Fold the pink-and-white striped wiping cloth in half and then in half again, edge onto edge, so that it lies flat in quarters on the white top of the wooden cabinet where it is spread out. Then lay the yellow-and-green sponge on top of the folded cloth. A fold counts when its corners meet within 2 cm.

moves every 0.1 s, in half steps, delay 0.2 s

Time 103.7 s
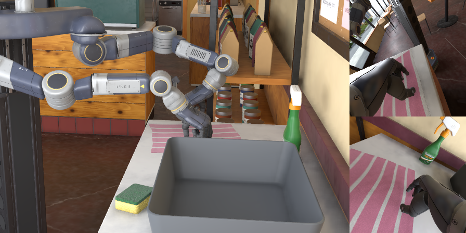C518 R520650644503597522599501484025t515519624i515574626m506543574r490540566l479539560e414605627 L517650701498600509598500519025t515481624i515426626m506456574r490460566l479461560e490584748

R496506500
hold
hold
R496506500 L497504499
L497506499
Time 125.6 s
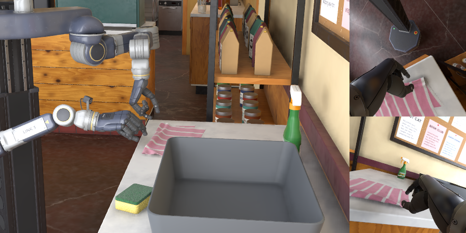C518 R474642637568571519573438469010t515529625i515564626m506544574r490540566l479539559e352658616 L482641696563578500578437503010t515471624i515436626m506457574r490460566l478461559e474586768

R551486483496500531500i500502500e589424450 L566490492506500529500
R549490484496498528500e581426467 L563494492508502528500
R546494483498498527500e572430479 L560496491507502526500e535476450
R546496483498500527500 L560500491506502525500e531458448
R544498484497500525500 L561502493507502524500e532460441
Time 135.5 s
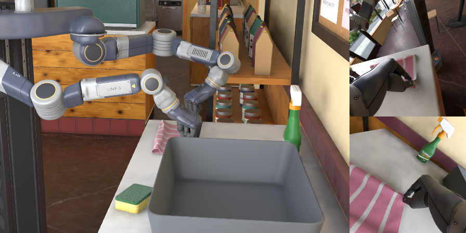C518 R512648634501599514600500493000t515540625i516553626m506545563r489543556l478542551e409609615 L518647701496599512594500534000t515460625i517447626m506455563r490457556l478458551e490587748

L497496499
hold
L498498501
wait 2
R497502499 L497504499
R496506500 L496510498
R496510500 L498512497
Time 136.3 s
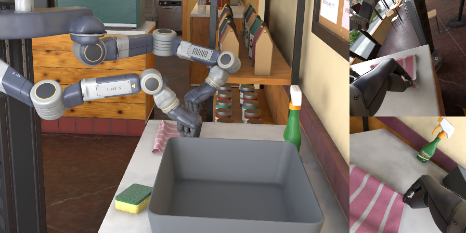C518 R512647634501599514600500493000t515540625i516553626m506545563r489543556l478542551e409609615 L519647701496599512594500534000t515460625i517447626m506455563r490457556l478458551e490587748

R496512500 L498514497
R496512500 L499512498
R496510500t502521492i504479491 L497510499
Rt501513495i503486495m500499502r500499502l500499501 Lt501487495i502514495m500500503r500501502l500501501
Rt500499498i500501498m500499506r501497506l501499503 Lt500501498i500499498m500501506r500501504l501503503
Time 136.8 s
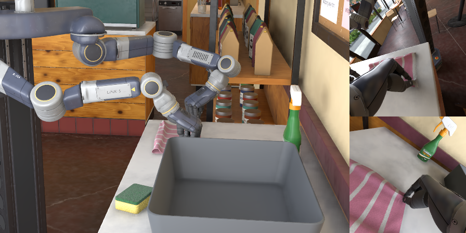C518 R512650634501599514600500493000t515540625i516553626m506545563r489543556l478542551e408610615 L519651700496599512594500534000t515460625i517447626m506455563r490457556l478458551e490589747

Rt499490499i498511499m500499510r501498508l501498507 Lt500510499i499488500m500501510r501503507l501502507
Rt499488499i497514499m500500509r500499507l501499505 Lt500511499i499487499m500501508r500502508
Rl500499502 Lt500511500m500501504r500501505l500500504
Rt500495500i499505500r500500502l500500502 Lt500505501i499496500m500500502r500500502l500500502
Rt500499500 Lt500501500r500500501
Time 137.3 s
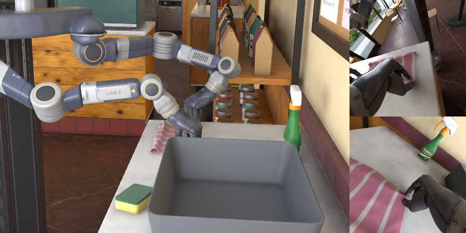C518 R512651633501599514600500493005t515532624i516561625m506544572r490541563l479540557e408611616 L519652700496599512594500534005t515468624i516438626m506457572r490460563l479461557e490589747

Rr500500501
Rl500500501 Lt500499500
Li500501500
hold
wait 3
R496494500 L497492499
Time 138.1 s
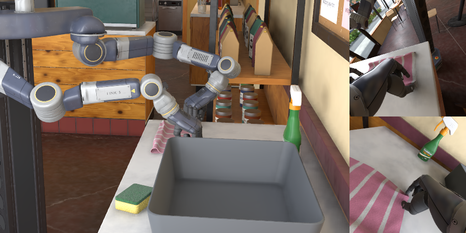C518 R512651634501599514600500493012t515528624i515566625m506544574r490541566l478540559e408611616 L519652700496599512594500534011t515472624i515434626m506457574r490460566l478461559e490589747

R496486500e502496503 L497486499e502488496
R496478500e504486500 L497478499
R497472502 L497472502
R496468500 L496468500
R496468500 L496470500
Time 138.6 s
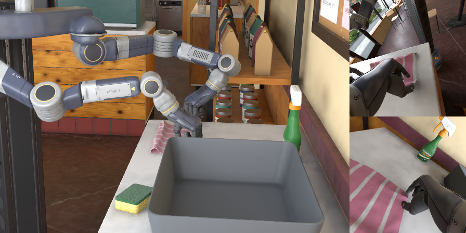C518 R512649634501599514600500493012t515528624i515566625m506544574r490541566l478540559e408610615 L519649700496599512594500534011t515472624i515435626m506457574r490460566l478461559e490587747

R497480499 L498480501
L498492501
hold
hold
hold
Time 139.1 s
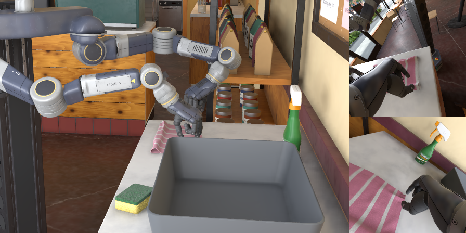C518 R512643634501599514600500493012t515528624i515566625m506544574r490541566l478540559e409607615 L519643700496599512594500534011t515472624i515435626m506457574r490460566l478461559e490585748

hold
L496500500
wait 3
R494492501499492498500 L497492499500494500500
R491488505499484498500 L498488497498488501500
R487484510498478497500 L498484492497482499500
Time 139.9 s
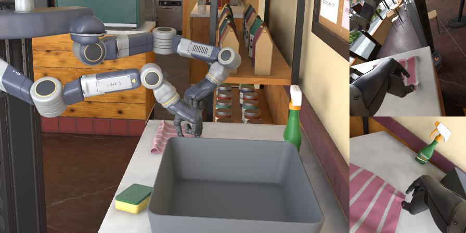C518 R512643634501599514600500493012t515528624i515566625m506544574r490541566l478540559e409607615 L519644700496599512594500534011t515472624i515435626m506457574r490460566l478461559e490585748

R485484514498472497500t500494501i500506501 L497484488499478498500t500504500i500496500
R482486520498468497500 L497484483500474500500t500507500i500493500e496490505
R481488526495466496500t500494500 L496486479498472501500
R478490530495464496500i500502500 L494490475500472500500
R475490532498464497500 L493492474499472498500
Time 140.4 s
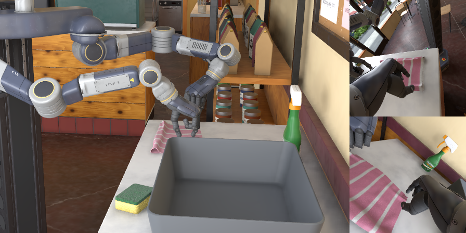C518 R510640637501599512599498515018t515524625i515570626m506544574r490541566l478540559e408607614 L519640697494599510586500551016t515475624i515431626m506456574r490460566l478461559e489584750

R475492532498464497500 L495492473497472499500
R476494534496464498500 L494492471498472501500
R475494536496464498500 L494494471500470500500e498494504
R475496536496464498500e505492509 L491496470500470500500
R475498536496464498500 L491496470500472500500
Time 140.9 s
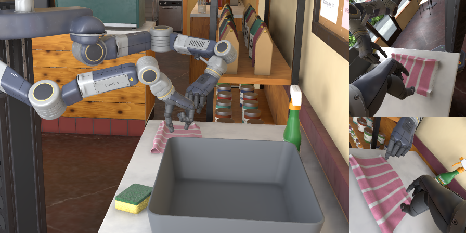C518 R504638645500600508588496548022t515521624i515572626m506544574r490541566l478540559e408609614 L518638689491599508570501572021t515478624i515428626m506456574r490460566l478461559e487584752

R475498536497464499500 L493496469498472501500
R475500536497464499500 L493500469498472501500
R475500536497464499500 L493500469501472502500
R475502536497464499500 L491502470501472502500
R475502536497464499500 L490502469500472500500
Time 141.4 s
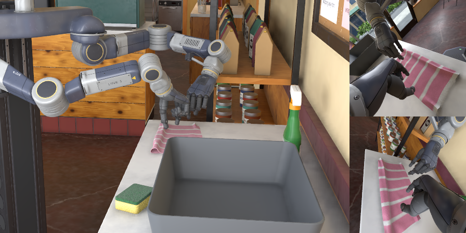C518 R498638655500600505566496575022t515521624i515572626m506544574r490541566l478540559e410607617 L517638681488599505547501588021t515478624i515428626m506456574r490460566l478461559e486583755

R477504535497464499500 L490504469500470500500e496496505
R479508534497464499500 L491506470501472502500e498492501
R481510530497468499500 L491508475501474502500e498492501
R483510527497472499500 L492510479501478502500e498494501
R486514520498480501500 L491514485500484500500
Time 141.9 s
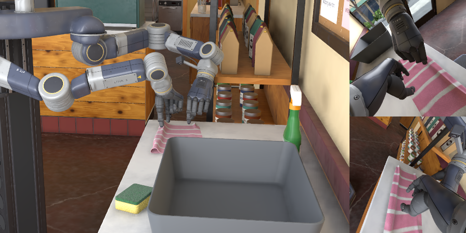C518 R493639665499600502536498593022t515521624i515572626m506544574r490541566l478540559e413605624 L515639672485599503522501598021t515478624i515428626m506456574r490460566l478461559e485582756

R490518513498488501500 L492516486500490500500
R494512509500494500500 L493510493
hold
R496498500
hold
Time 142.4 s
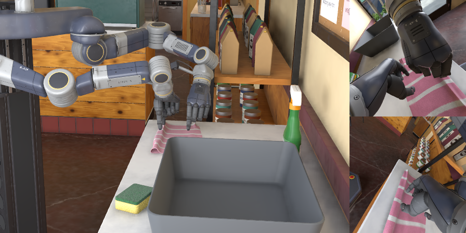C518 R491643670499600500520500598022t515521624i515572626m506544574r490541566l478540559e415604630 L513643668484599501509500600021t515478624i515428626m506456574r490460566l478461559e484581756

hold
L497500499e503534501
Le503562505
Le500570500
Le500570496
Le498572492
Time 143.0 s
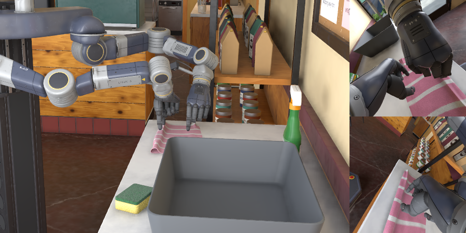C518 R491643670499600501520500598022t515521624i515572626m506544574r490541566l478540559e415604630 L513643668484599501509500600021t515478624i515428626m506456574r490460566l478461559e484588757

Le498574485
Le496558486
hold
hold
R496500500 L498500501
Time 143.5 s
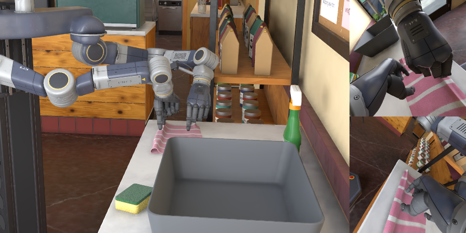C518 R491643670499600501520500598022t515521624i515572626m506544574r490541566l478540559e415604630 L513643668484599501508500600021t515478624i515428626m506456574r490460566l478461559e483606755

R496510500499498498500 L498510501500498500500
R496522500498498497500 L498522501
R496528500 L498526501
R496526500 L497524499
R496522500 L496522500
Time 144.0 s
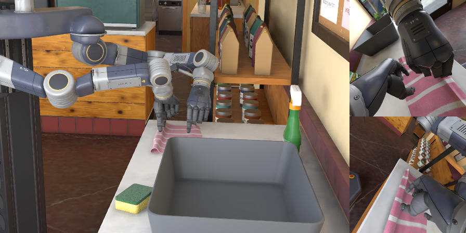C518 R491646670500600500519500598022t515521624i515572626m506544574r490541566l478540559e415605630 L514646668484599501508500600021t515478624i515428626m506456574r490460566l478461559e483608755

R496518500 L496518500
R496514500 L497514502
R496510500 L498510501
R496506500 L497506499
hold
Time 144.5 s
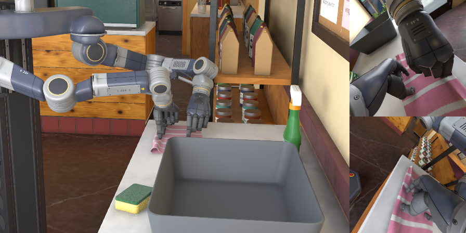C518 R491652670500600500519500598022t515521624i515572626m506544574r490541566l478540559e414608630 L513652668484599501508500600021t515478624i515428626m506456574r490460566l478461559e482612755

Ri500501500
L498504501
Rt500504500i500496500 Lt500495500i500504500
Rt500505500i500495500 Lt500494500i500505500
Li500505500
Rt500504500i500494500 Lt500495500i500506500
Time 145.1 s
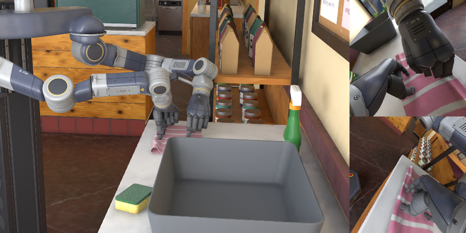C518 R491652670501600500519500598020t515522624i515571626m506544574r490541566l478540559e414608630 L514652668484599501508500600020t515477624i515429626m506456574r490460566l478461559e482612754

Rt500504500i500495500 Lt499495500i500506500
Ri500494500 Li500506500
Rt500504500i501494500 Lt499495500i500506500
Rt500504500i501494500 Lt499495500i500506500
Rt500504500i501494500 Lt499495500i500507500
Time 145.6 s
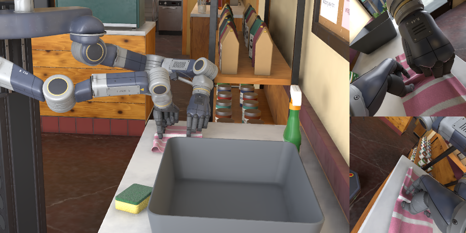C518 R491652670501600500519500598011t515528624i515564626m506544574r490541566l478540559e414608630 L514652668484599501507500600009t516471625i515437626m506457574r490460566l478461559e482612754

Rt500504500i501493500 L498504501502500499500t499495500i501507500
Rt500504500i501493500 Lt499495500i501507500
Rt500504500i501493499 Lt499495500i501507499
Rt500504500i501492498 Lt499494500i501508498
Rt500505500i501493498 Lt499496499i501504499
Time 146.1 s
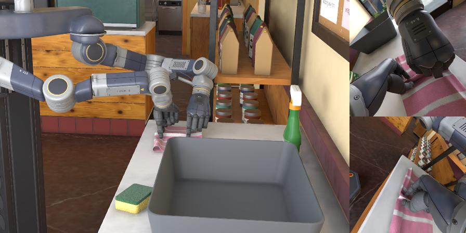C518 R491652670501600500519500598002t515533624i516556626m506544574r490541566l478540559e414608630 L514652668484599501507500600000t516464625i516445626m506457574r490460566l478461559e482612754

Rt500505500 Lt500490497i502511497m500500499
Rt500506500 L497506499t500484494i503517493m500500497r500500497l501500497
Rt500501500 Lt501479492i504522491
Rt500503499i500499500 Lm500500497r500500497
Rt501510497i501493498m500500499r500500499 Lm500500497r500500497l501499498
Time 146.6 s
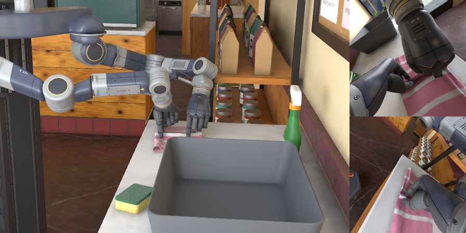C518 R490652670501600500519500598000t515536625i517552626m506544574r490541566l478540559e414608630 L514652668484599501507500600000t516463625i516447626m506456572r490460564l479461558e482612754

Rt502517495i503486495m500500497r500500497l501500498 Lm500500497l501499498
Rt502521492i503482492 Lm500500497r500500497l500500498
Ri503482492m500500497r500500497l501500497 Lm500500497r500500497l500500498
Rm500500497r500500497 Lm500500497l500500498
Rt502520493m500500497l500500498 Lm500500497r500499498l500499498
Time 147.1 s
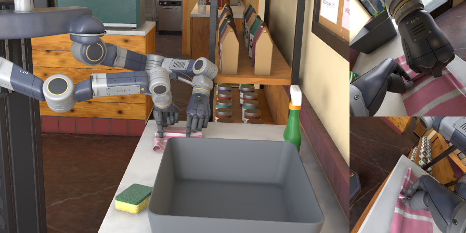C518 R491652670501600500519500598000t515538625i519552626m506544571r490541563l479540557e414608630 L514652668484599501507500600000t516464625i516448626m506456568r490460560l479460554e482612754

Rm500500497r500500497l500500498 Lm500500497l500499498
Rm500500497l500501498 Lm500499498r500499499
Rm500500497r500501497l500501498 Lr500499499l500499499
R497502499m500500497r500501497l500501498 L498502501m500499499
R497490499m500500497l500501498 L498490501r499499499
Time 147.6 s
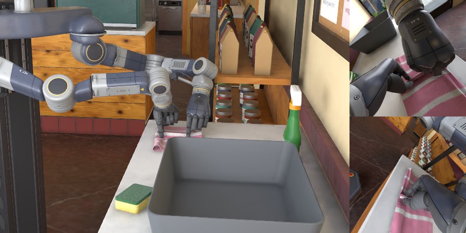C518 R490652670501600500519500598000t514538625i516552626m506544567r490541559l479540554e414608630 L514652668485599501507500600000t516464625i516448626m506456563r490459557l478459551e482612754

R497474502r500501498 L499474503r499499499
R499454506502500499500m500501498l500501499 L499454506502502499500e508472502
R498444508504500500500r499501499 L498444508503502498500r500498499e513462499
R498446513509502499500r499501499 L498446508506502499500e516458495
R501456513511502498500 L502454508509502499500e515464491
